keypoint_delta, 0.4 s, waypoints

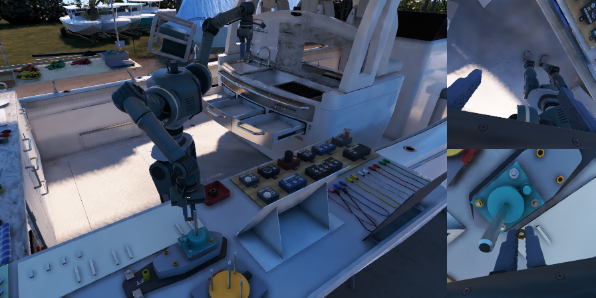R -120 709 746, 0 100 0, -99 0 -16, 12. L 115 330 1574, 0 100 0, -31 0 -95, 110. Base. Camera 865, 0 51 86, 100 0 0

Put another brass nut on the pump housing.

R538531519497500503508500498 L500500500 B500500500
